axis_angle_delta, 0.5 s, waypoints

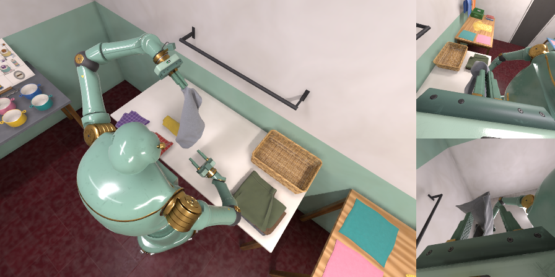R 351 -17 206, -1 91 41, -100 -1 -1, 59. L 401 93 658, 0 -86 -50, -100 -1 1, 6. Base. Camera -42 -366 1288, 42 29 -86, 64 -76 6

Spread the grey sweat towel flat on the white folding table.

right position: -0.2 1.6 0.2; rotation: 0.99 -0.11 -0.13 2.9; gripper: 6.0
left position: 0.0 0.0 0.4; rotation: -0.94 -0.35 0.00 0.7; gripper: 0.7
base: 0.0 0.0 0.0
